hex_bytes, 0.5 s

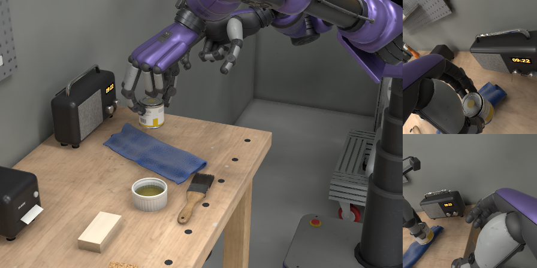R 18 785 1922, -34 58 -74, -91 0 41, 105, tips 26 17 218, 41 147 220, 11 148 219, -17 71 116, -37 68 104. L -141 812 1694, -6 100 -1, 83 5 56, 62, tips 26 -36 217, 42 -125 219, 10 -124 219, -18 -75 98, -38 -74 89. Camera 940, 0 48 88, 100 0 0

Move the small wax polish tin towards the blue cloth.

800801800800800800604800800800800800800800800800800800800800800800841CBE9317F58036BFB78800800800800800800800800800800800800800800800
